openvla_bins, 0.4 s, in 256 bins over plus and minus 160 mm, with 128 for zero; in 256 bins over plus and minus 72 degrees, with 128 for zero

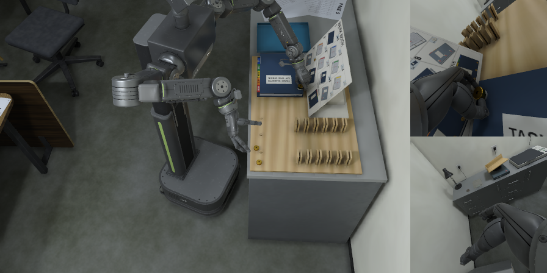R 161 1 1331, 87 41 27, -41 91 -8, 81, tips 13 -10 103, 18 89 104, 3 90 105, -11 90 102, -24 88 86. L 489 -252 2042, 10 57 81, -47 -70 54, 15, tips 14 -20 91, 14 -59 92, 5 -37 59, -8 -34 52, -19 -34 46. Base. Camera 1624, -8 -56 -82

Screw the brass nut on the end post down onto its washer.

128 128 128 128 128 128 255 128 128 128 128 128 128 128 128 128 128 128 128 128 128 128 128 128 128 128 128 129 27 129 124 128 129 132 128 128 128 129 128 128 130 128 129 132 128 128 128
